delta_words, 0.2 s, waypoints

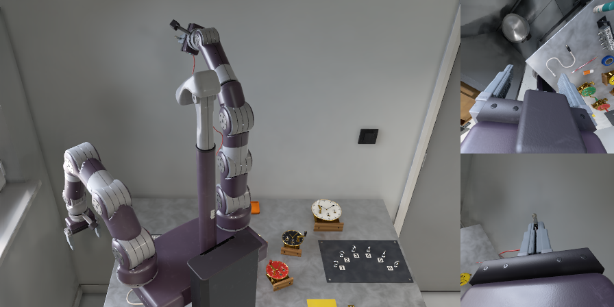R -158 643 1562, -41 36 84, 31 -81 50, 7. L -538 1310 1237, 0 100 0, 79 0 62, 94. Base. Camera 1645, 1 59 81, 100 -1 0

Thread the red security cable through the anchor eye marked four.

R right 0 close 6 L right 0 B500500500
